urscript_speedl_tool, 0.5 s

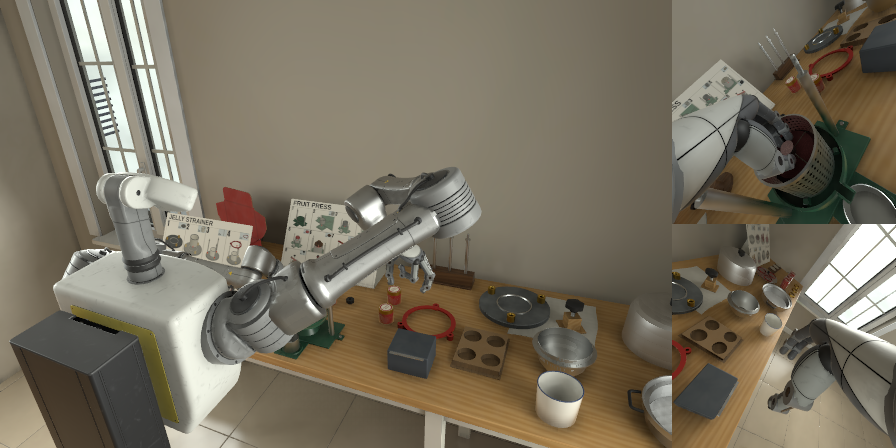R 143 654 1019, 0 100 0, 90 1 -44, 69, tips 12 8 134, 26 93 135, 7 93 135, -11 44 71. L -163 873 1290, 11 99 5, -81 12 -57, 21, tips 15 -32 134, 26 -69 136, 7 -67 135, -11 -47 60. Base. Camera 995, -3 43 90, 100 6 0

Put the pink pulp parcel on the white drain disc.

speedl(in_tool([0.000, 0.000, 0.000, 0.00, 0.00, 0.00]), a=5) # right
rq_move(85) # right
set_thumb([0.000, 0.000, 0.000]) # right
set_index([0.000, 0.000, 0.000]) # right
set_middle([0.000, 0.000, 0.000]) # right
set_ring([0.000, 0.000, 0.000]) # right
speedl(in_tool([0.001, -0.007, -0.042, 0.00, 0.00, 0.00]), a=5) # left
rq_move(171) # left
set_thumb([-0.001, 0.010, 0.002]) # left
set_index([-0.002, -0.004, 0.000]) # left
set_middle([0.000, -0.003, 0.002]) # left
set_ring([0.000, 0.003, 0.015]) # left
set_base([0.000, 0.000, 0.000])
